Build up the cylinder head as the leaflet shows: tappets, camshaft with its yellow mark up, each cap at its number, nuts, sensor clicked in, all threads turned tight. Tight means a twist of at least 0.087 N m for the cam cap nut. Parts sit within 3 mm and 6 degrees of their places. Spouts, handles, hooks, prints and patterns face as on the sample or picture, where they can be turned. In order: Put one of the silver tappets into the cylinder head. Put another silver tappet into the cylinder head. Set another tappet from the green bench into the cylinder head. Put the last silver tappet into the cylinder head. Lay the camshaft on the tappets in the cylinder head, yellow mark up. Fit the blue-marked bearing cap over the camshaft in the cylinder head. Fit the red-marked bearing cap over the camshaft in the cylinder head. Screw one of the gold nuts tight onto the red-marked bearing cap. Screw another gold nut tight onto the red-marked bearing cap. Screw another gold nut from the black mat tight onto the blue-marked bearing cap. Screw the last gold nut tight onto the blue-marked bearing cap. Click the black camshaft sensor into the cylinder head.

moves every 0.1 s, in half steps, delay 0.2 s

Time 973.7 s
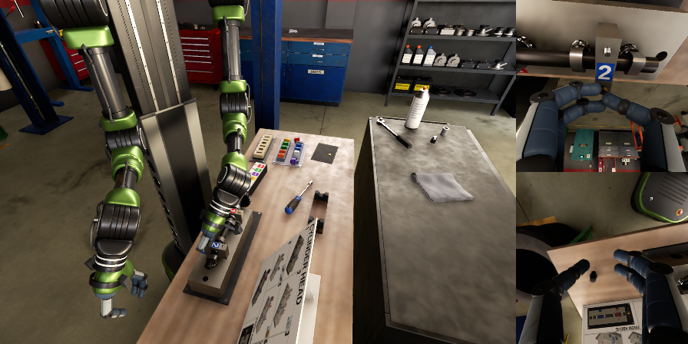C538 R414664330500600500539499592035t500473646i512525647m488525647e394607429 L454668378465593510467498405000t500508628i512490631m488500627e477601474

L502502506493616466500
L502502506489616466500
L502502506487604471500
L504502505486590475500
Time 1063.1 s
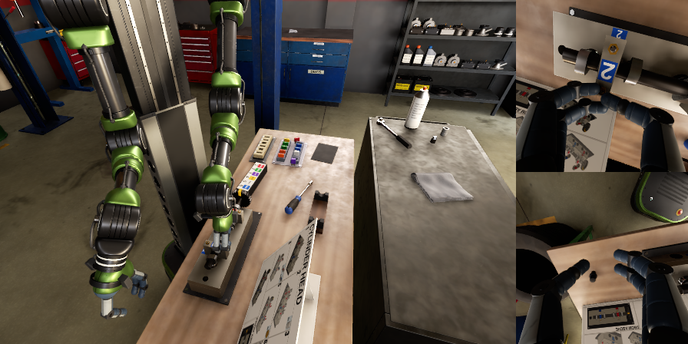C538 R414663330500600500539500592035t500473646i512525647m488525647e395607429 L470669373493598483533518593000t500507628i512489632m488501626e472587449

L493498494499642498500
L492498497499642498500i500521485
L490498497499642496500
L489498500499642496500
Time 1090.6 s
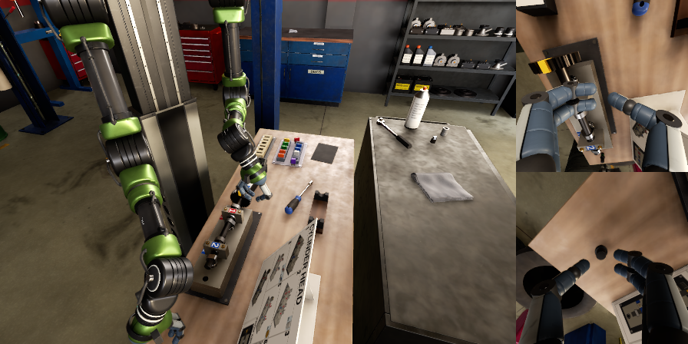C538 R436679311500600500577500563035t500473646i512525647m488525647e412597396 L494661416500600500583500445014t500516630i512484631m488486630e475607512

hold
hold
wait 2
R498512501
R496528500
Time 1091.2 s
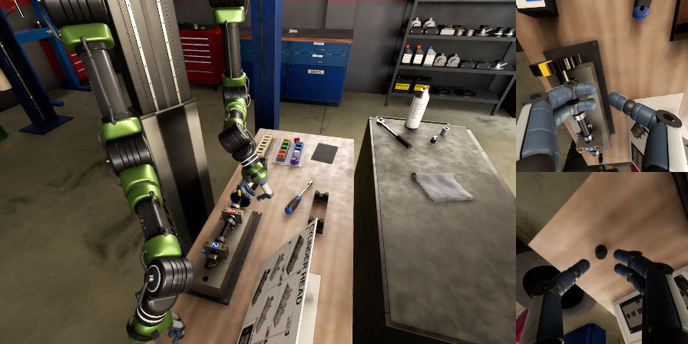C538 R436679311500600500577500563035t500473646i512525647m488525647e412597396 L494661416500600500584500445014t500516630i512484631m488486630e475606513

R496540500
R498542501
R499536503
R499526503
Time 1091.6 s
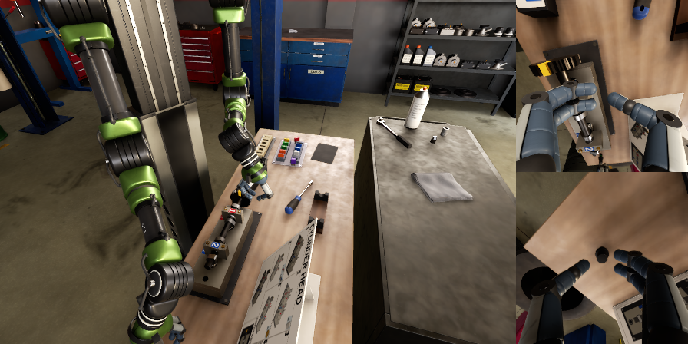C538 R436686311500600500577500563035t500473646i512525647m488525647e413596393 L494661416500600500584500445014t500516630i512484631m488486630e475606513

R499516503
hold
hold
hold
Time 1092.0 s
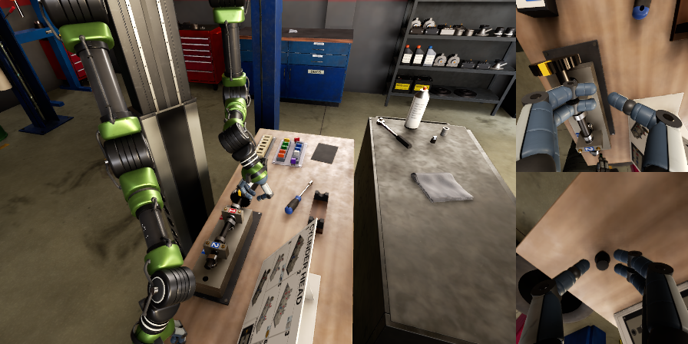C538 R436688311500600500577500563035t500473646i512525647m488525647e414594392 L494661416500600500584500445014t500516630i512484631m488486630e475606513

hold
R503498501t500504500i500496500m500496500
R504498499t500505500i500495500m500495500
Rt500505500i500495500m500495500
Rt500505500i500495500m500495500
Rt500505500i500495500m500495500
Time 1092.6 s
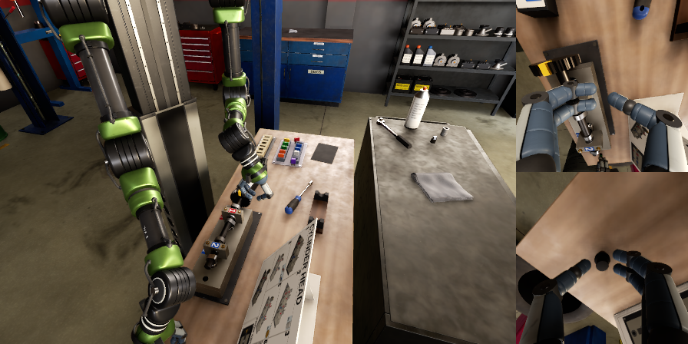C538 R436689311500600500577500563028t500477646i512522647m488522647e415594391 L494661416500600500584500445014t500516630i512484631m488486630e475606513

Rt500505500i500495500m500495500
Rt500505500i500495500m500495500
Rt500505500i500495500m500495500
Rt500505500i500495500m500495500
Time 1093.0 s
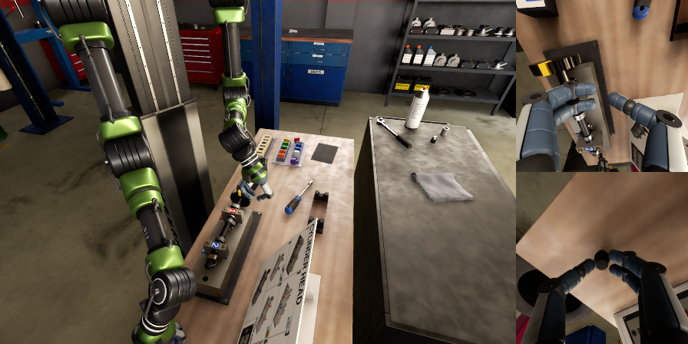C538 R436689311500600500577500564017t500483646i512516647m488516647e415594391 L494661416500600500584500445014t500516630i512484631m488486630e475606513

Rt500505500i500495500m500495500
R499492503t500500499i500500499m500494500
R499486503t500503499i500497499m500498499
R499476503t500508496i500494497m500496497
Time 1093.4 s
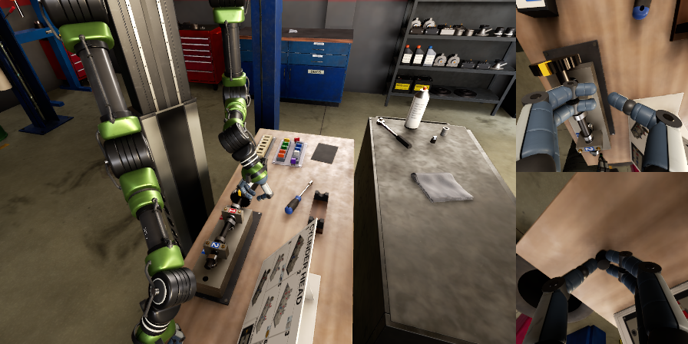C538 R436688310500600500577500564010t500486646i512513648m488512647e415594391 L494661416500600500584500445014t500516630i512484631m488486630e475606513

R499468503t500510496i500493497m500496497
R499462503m500495498
R500464504i500493498
R501472502t500507498
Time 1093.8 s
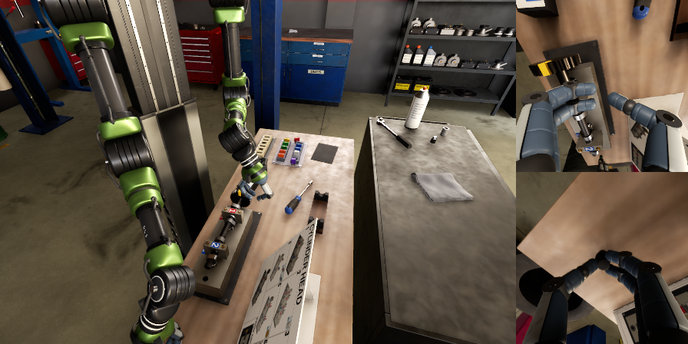C538 R436685310500600500577500563008t500487645i512513647m488511646e414595393 L494661416500600500584500445014t500516630i512484631m488486630e475606513

Rm500494498
hold
R499496503
hold
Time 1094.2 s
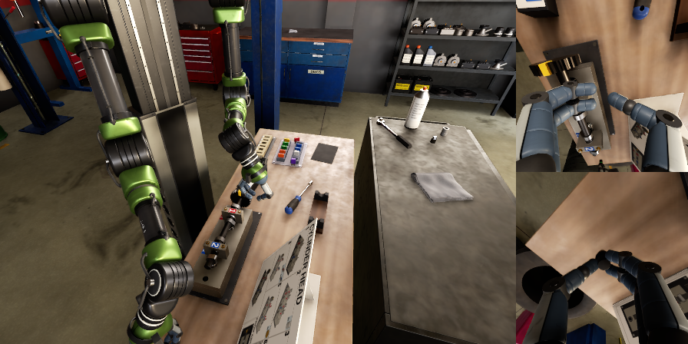C538 R436681310500600500577500564008t500487645i512513647m488511647e413596394 L494661416500600500584500445014t500516630i512484631m488486630e475606513

hold
R502494512500518500500
R507492519500540500500
R514486531500570500500
R518484540500594500500
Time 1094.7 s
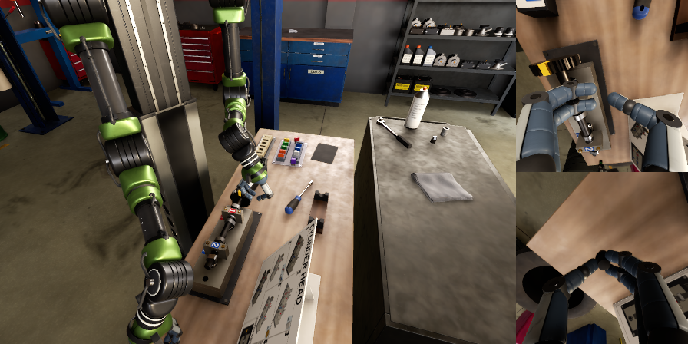C538 R436681312500600500582500557008t500487645i512513647m488511647e413596394 L494661416500600500584500445014t500516630i512484631m488486630e475606513

R522480545500610500500
R523478549500620500500t500509497i500492497
R529478547499628498500t500510496i500491496m500493497
R534480543497634493500i500490496m500492497
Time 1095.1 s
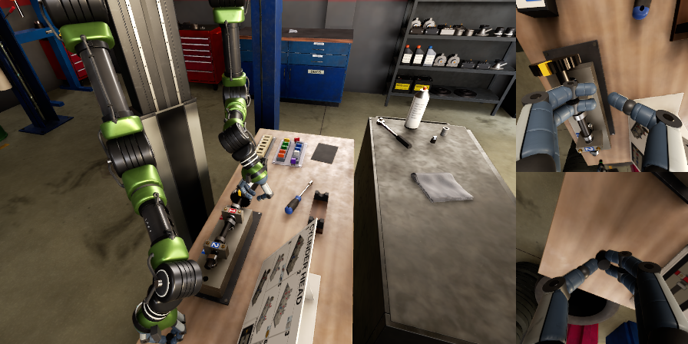C538 R440678318501600499600499506008t500487645i512513647m488511647e417593390 L494661416500600500584500445014t500516630i512484631m488486630e475606513

R537484524489634487500
R537488507481630484500
R532488500478628483500t500510496
R525486503481630484500
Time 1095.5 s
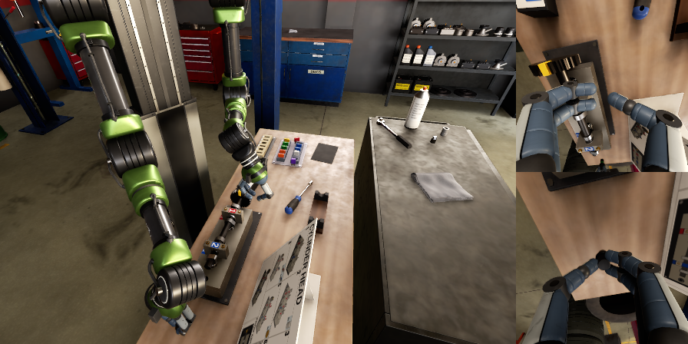C538 R446676322504600492579492439007t500488645i512513647m488511646e418592388 L494661416500600500584500445014t500516630i512484631m488486630e475606513

R513484518490630485500
R507480536498630488500
R503476563509626490500
R502472585520624490500
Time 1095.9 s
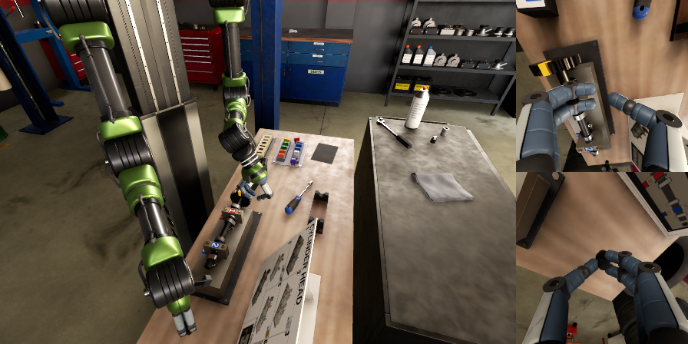C538 R449674323503598481528481406007t500488645i512513647m488511646e413595393 L494661416500600500584500445014t500516630i512484631m488486630e475606513

R510466605528620489500
R519464617532618488500
R523466605525618488500
R524470585516620492500
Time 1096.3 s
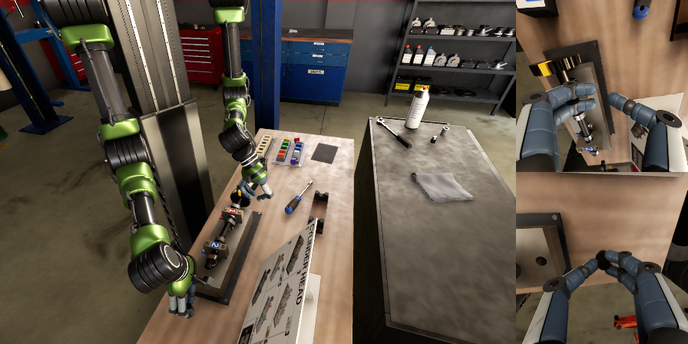C538 R450670338498600492454492411007t500488645i512513647m488511646e407601404 L494661416500600500584500445014t500516630i512484631m488486630e475606513

R524474568509622495500
R522478558503618497500
R520486546501604497500
R516496537501582497500
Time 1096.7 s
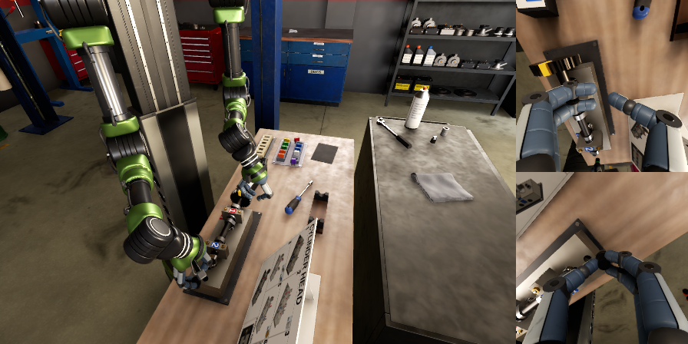C538 R453666349499600499413499450007t500488645i512513647m488511646e400606420 L494661416500600500584500445014t500516630i512484631m488486630e475606513

R509514524501554497500
R506528515499532498500
R501528508
hold
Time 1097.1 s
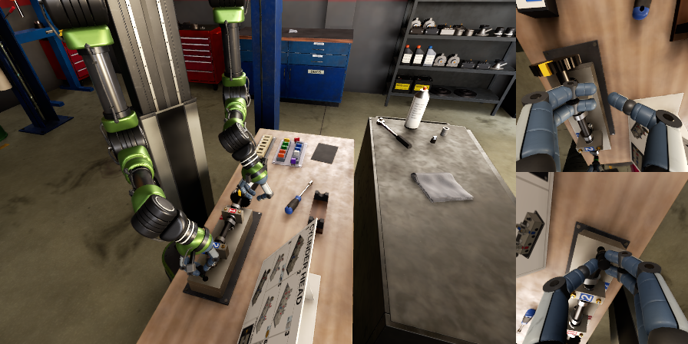C538 R456666354500600500400500491007t500488645i512513647m488511646e396607428 L494661416500600500584500445014t500516630i512484631m488486630e475606513

hold
hold
hold
hold
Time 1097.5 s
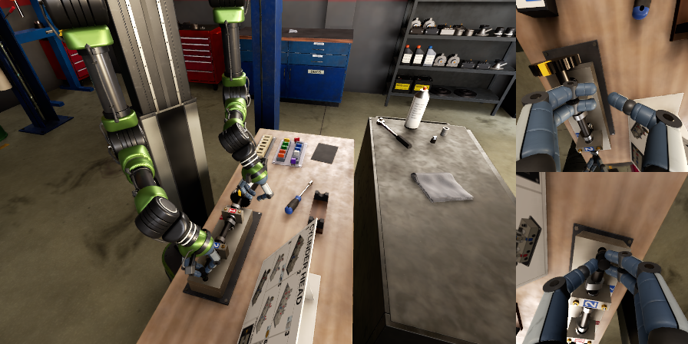C538 R456669355500600500400500496007t500488645i512513647m488511646e395607429 L494661416500600500584500445014t500516630i512484631m488486630e475606513

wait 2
R500500500499500503500
R502500499
R504500500498500505500
R504500500498500507500
R503502501498500507500
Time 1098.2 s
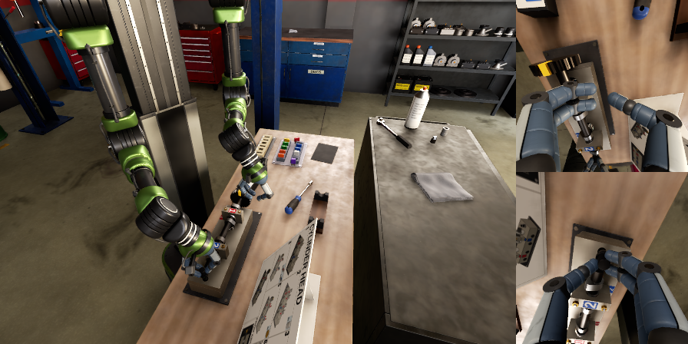C538 R456669355499600500400499496007t500488645i512513647m488511646e396607429 L494661416500600500584500445014t500516630i512484631m488486630e475606513

R503504501498500505500
R501508502
R501510502499500503500
R501514502
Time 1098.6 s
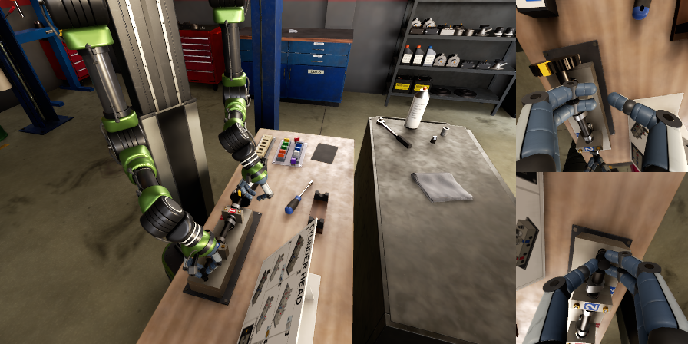C538 R456670354496600499400495496007t500488645i512513647m488511646e396607428 L494661416500600500584500445014t500516630i512484631m488486630e475606513

R499516503
R499514503
hold
hold
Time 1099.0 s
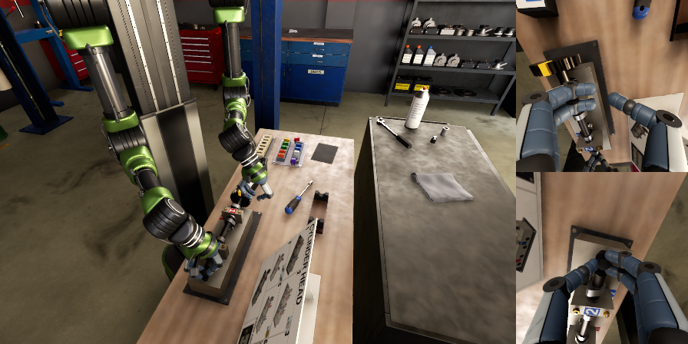C538 R456672354495600498400494496007t500488645i512513647m488511646e396606428 L494661416500600500584500445014t500516630i512484631m488486630e475606513

hold
hold
Rt500517491i500484493m500486493
R499502503t500527484i500476488m500478489
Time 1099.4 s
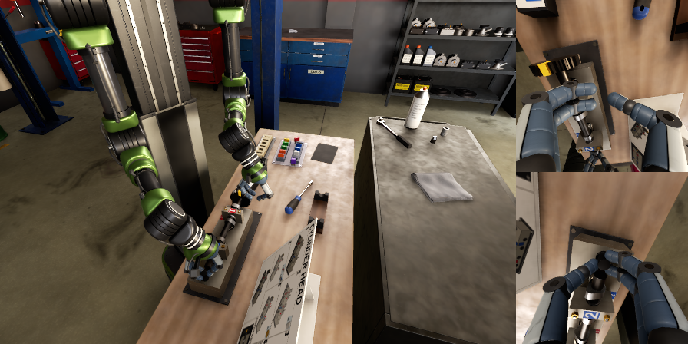C538 R456673354495600498400495496007t500488645i512513647m488511646e396606428 L494661416500600500584500445014t500516630i512484631m488486630e475606513

R499506503t500530482i500474486m500476487
R499510503t500528483i500473486
R500514500t500523488i500477489m500480490
R500516500t500519490i500480491m500483492
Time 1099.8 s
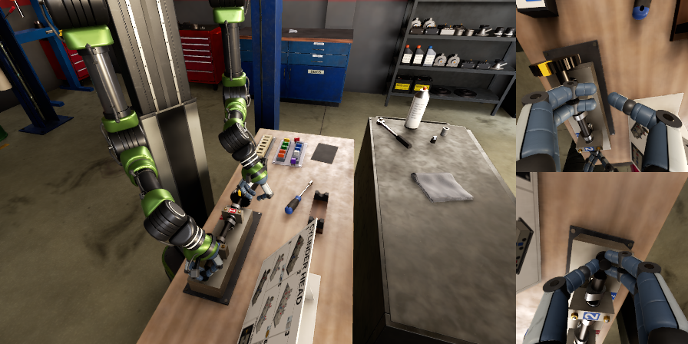C538 R456674354495600498400495496005t500490644i512512646m488510646e396606428 L494661416500600500584500445014t500516630i512484631m488486630e475606513

R501518502
R499516503
R499518503t500521489i500479490m500482491
R498520501t500524487i500477489m500479490
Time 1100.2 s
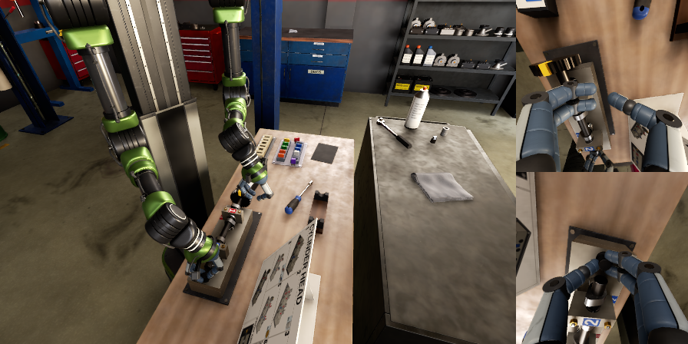C538 R457676354495600498400495496005t500489644i512512646m488510646e397606427 L494661417500600500584500445014t500516630i512484631m488486630e475606513

R498522501t500527485i500475488m500477489
Rt500529482m500476488
hold
R498520501
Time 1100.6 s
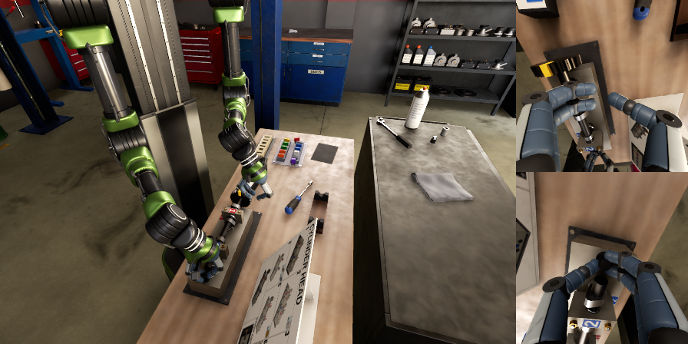C538 R457676354494600498400494496005t500490644i512512646m488510645e397606427 L494661417500600499584500445014t500516630i512484631m488486630e475606512

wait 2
R498512501
R498506501
R498500501
R498496501
hold
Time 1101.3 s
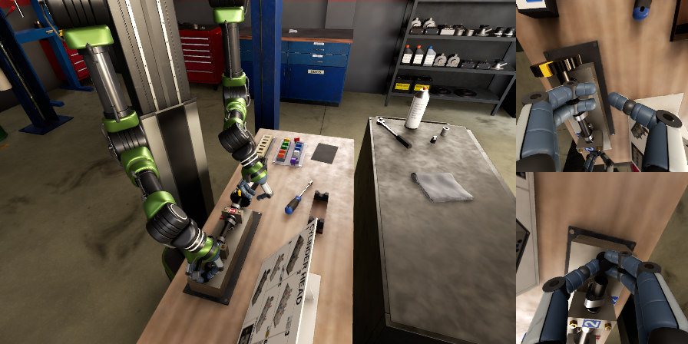C538 R457676354494600498400494496005t500490644i512512646m488510645e397606427 L494661416500600500584500445014t500516630i512484631m488486630e475607512

R498494501
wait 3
Rt500515493i500487495m500488495
Rt500501500i500499500m500499500
Rt500499500i500501500m500501500
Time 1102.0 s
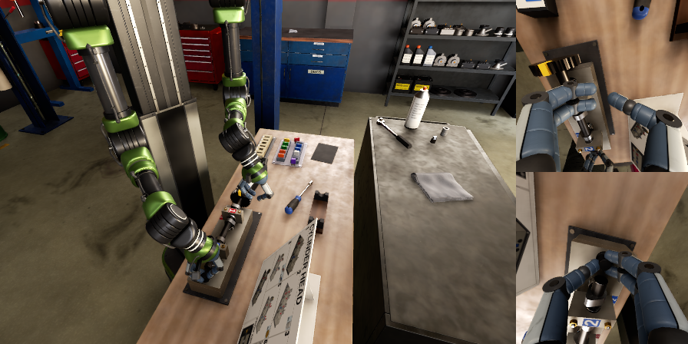C538 R457676354494600498400494496005t500489644i512512646m488510646e397606427 L494661416500600500584500445014t500516630i512484631m488486630e475607513

Rt500498500i500503500m500503500
Rt500497499i500504499m500504499
Rt500492500i500508500m500509500
Rt500488500i500510500m500512500
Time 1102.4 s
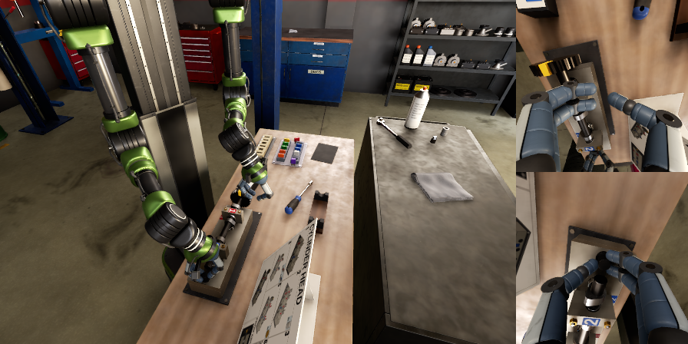C538 R456676354495600498400494496012t500486644i512515647m488513646e397606427 L494661416500600500584500445014t500516630i512484631m488486630e475606513

Rt500491501i500507500m500511500
Rm500505501
hold
hold
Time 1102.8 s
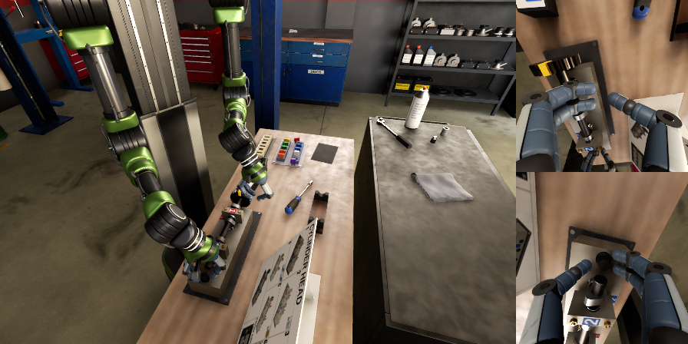C538 R456675354495600498400495496032t500475645i512524646m488525647e397606427 L494661416500600500584500445014t500516630i512484631m488486630e475606513

Rm500499500
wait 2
R499478503t500491500i500509500m500508500 L500484517500498500500t500508500i500492500m500491501
R497454503t500486500i500514500m500514500 L501468536t500517500i500484500m500483501
R482422505499504498500 L500444562500496500500t500522508i500478508m500478508
R462398508501508497500 L500428584500494500500
R439386513500514496500 L498416595500494500500m500490506
